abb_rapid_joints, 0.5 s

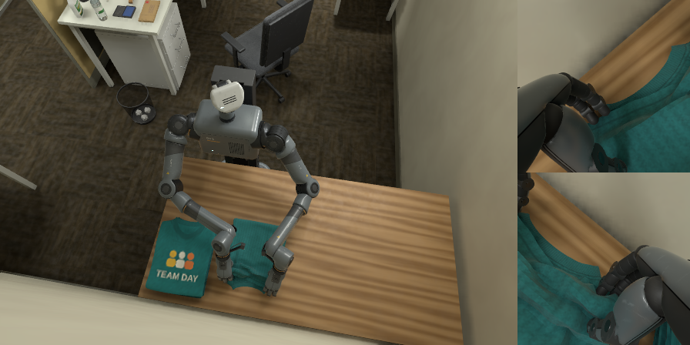R joints 59 15 -67 75 30 -69 70, 637 97 37, -6 6 -100, 99 10 -5, 25, tips 17 25 123, 25 67 124, 6 67 124, -14 62 121. L joints 26 44 -24 91 44 -65 20, 650 290 34, -7 -7 -100, -99 14 6, 58, tips 17 -9 124, 27 -84 125, 6 -84 125, -16 -84 121. Torso joints 582. Base. Camera 786 263 1557, -41 -7 -91, -16 99 0
T_ROB_R: MoveAbsJ [59.5,15.3,-67.4,75.1,30.1,-68.5,70.0], vmax, fine, tool0;
T_ROB_R: g_MoveTo 25.0;
T_ROB_R: Set_thumb [16.7,25.4,123.2];
T_ROB_R: Set_index [25.3,66.6,123.8];
T_ROB_R: Set_middle [5.6,67.2,124.0];
T_ROB_R: Set_ring [-13.9,61.9,120.8];
T_ROB_L: MoveAbsJ [26.3,44.1,-24.0,90.9,43.7,-64.6,20.5], vmax, fine, tool0;
T_ROB_L: g_MoveTo 57.8;
T_ROB_L: Set_thumb [16.8,-9.4,123.8];
T_ROB_L: Set_index [26.9,-83.7,124.5];
T_ROB_L: Set_middle [5.6,-83.7,125.0];
T_ROB_L: Set_ring [-15.9,-84.1,121.4];
Set_torso [582.0];
Set_base [0.0,0.0,0.0];

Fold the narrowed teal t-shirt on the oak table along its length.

T_ROB_R: MoveAbsJ [61.9,14.2,-66.1,71.5,32.4,-68.0,67.5], vmax, fine, tool0;
T_ROB_R: g_MoveTo 25.3;
T_ROB_R: Set_thumb [16.8,25.6,123.1];
T_ROB_R: Set_index [25.5,65.9,124.1];
T_ROB_R: Set_middle [5.6,67.1,124.0];
T_ROB_R: Set_ring [-14.2,61.8,120.8];
T_ROB_L: MoveAbsJ [28.5,44.2,-23.8,89.7,44.7,-65.8,19.9], vmax, fine, tool0;
T_ROB_L: g_MoveTo 58.2;
T_ROB_L: Set_thumb [17.0,-8.8,124.0];
T_ROB_L: Set_index [26.9,-83.4,124.3];
T_ROB_L: Set_middle [5.6,-83.5,125.3];
T_ROB_L: Set_ring [-16.2,-84.2,121.4];
Set_base [0.2,0.0,0.0];
